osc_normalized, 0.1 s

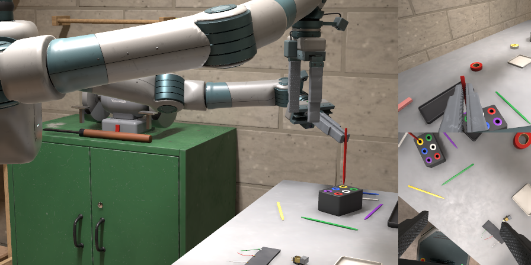R 714 -110 280, 0 0 -100, 0 -100 0, 128. L 884 77 182, 33 -88 -34, -94 -35 0, 6. Camera 243 -1498 510, 16 97 -19, 99 -17 0

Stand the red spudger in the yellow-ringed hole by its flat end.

[0.000, 0.000, 0.000, 0.000, 0.000, 0.000, -1.00, 0.004, -0.004, -0.040, 0.000, 0.000, 0.000, 1.00]
